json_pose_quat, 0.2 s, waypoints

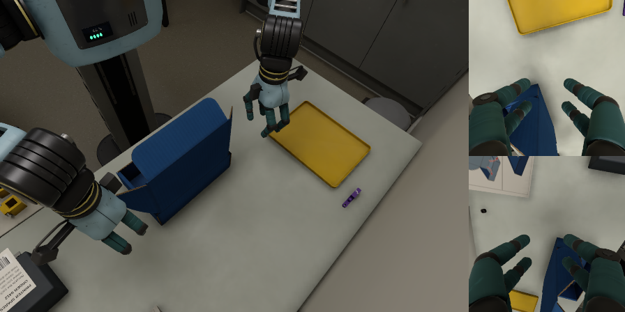R 600 -230 226, 9 8 -99, -93 -36 -11, 44, tips 19 -30 131, 19 30 131, -19 31 131, -19 -31 131. L 547 158 188, 8 -6 -99, 99 -14 9, 44, tips 19 30 131, 19 -30 131, -19 -30 131, -19 30 131. Base. Camera 820 -186 739, -37 35 -86, 61 79 6
{"right": {"position": [0.600, -0.230, 0.226], "rotation": [0.057, -0.824, 0.563, -0.016], "gripper": 0.044, "thumb": [0.019, -0.030, 0.131], "index": [0.019, 0.030, 0.131], "middle": [-0.019, 0.031, 0.131], "ring": [-0.019, -0.031, 0.131]}, "left": {"position": [0.547, 0.158, 0.188], "rotation": [0.049, 0.754, 0.655, 0.011], "gripper": 0.044, "thumb": [0.019, 0.030, 0.131], "index": [0.019, -0.030, 0.131], "middle": [-0.019, -0.030, 0.131], "ring": [-0.019, 0.030, 0.131]}, "base": [0.000, 0.000, 0.000]}

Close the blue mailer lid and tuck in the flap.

{"right": {"position": [0.600, -0.222, 0.188], "rotation": [0.050, -0.838, 0.544, -0.004], "middle": [-0.019, 0.030, 0.131], "ring": [-0.019, -0.030, 0.131]}, "left": {"position": [0.547, 0.158, 0.187], "rotation": [0.049, 0.754, 0.655, 0.010]}}
